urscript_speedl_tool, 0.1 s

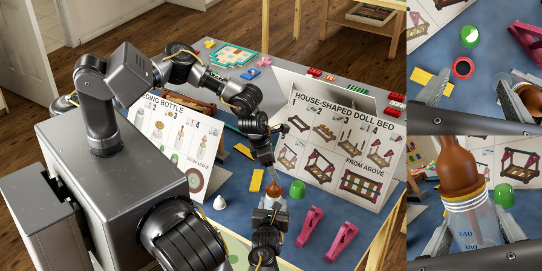R 162 1125 1071, 22 19 96, 98 0 -22, 59. L 170 1051 1154, 33 94 1, 0 1 -100, 72. Base. Camera 1197, -4 61 79, 100 6 0

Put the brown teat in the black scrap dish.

speedl(in_tool([0.000, 0.000, 0.000, 0.00, 0.00, 0.00]), a=5) # right
rq_move(151) # right
speedl(in_tool([-0.016, 0.131, -0.149, 0.11, 0.69, -0.17]), a=5) # left
rq_move(88) # left
set_base([0.000, 0.000, 0.00])
